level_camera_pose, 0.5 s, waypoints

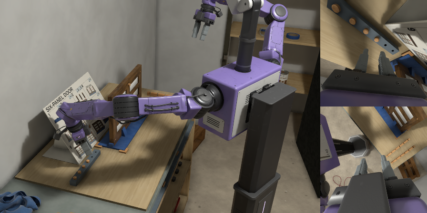R 205 579 1730, -25 94 -23, -69 -1 72, 40. L -287 970 1311, 34 94 5, -21 2 98, 30. Base. Camera 1924, 1 49 87, 100 -3 0
R551645682475594477431499572040 L428743578534594505479502598030 B500500500

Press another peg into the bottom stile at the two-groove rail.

R551645682475594477431500572040 L427749578533594507478500598030
